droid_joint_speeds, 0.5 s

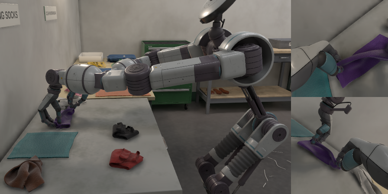R joints 96 54 -80 99 17 -38 68, 895 -236 858, 45 8 -89, 87 16 46, 0, tips 23 53 151, 30 70 155, 6 66 153. L joints 109 -2 -77 32 63 -73 30, 971 -67 827, -34 3 -94, -94 6 34, 8, tips 21 -43 153, 30 -72 155, 6 -71 155. Torso joints 392. Base. Camera 666 1332 1394, -12 -95 -30, -99 12 1

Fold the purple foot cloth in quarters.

[0.00, 0.00, 0.00, 0.00, 0.00, 0.00, 0.00, 1.00, 0.000, 0.000, 0.000, 0.000, 0.000, 0.000, 0.000, 0.000, 0.000, 0.00, 0.00, 0.00, 0.00, 0.00, 0.00, 0.00, 1.00, 0.000, -0.008, 0.001, 0.000, 0.016, 0.001, 0.000, 0.016, 0.000, 0.000, 0.000, 0.000, 0.000]
